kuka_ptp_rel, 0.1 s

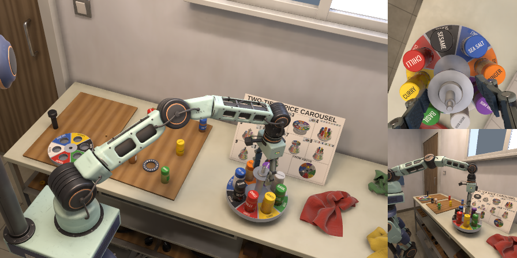R joints 33 64 -41 48 37 78 167, 472 -502 185, -1 0 -100, 77 64 -1, 82. Torso joints 406. Base. Camera -557 -505 1302, 70 19 -68, 32 -94 6

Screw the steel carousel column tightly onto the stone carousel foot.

PTP_REL {A1 0.45, A2 -0.53, A3 1.56, A4 0.25, A5 -1.45, A6 -0.52, A7 -9.05}
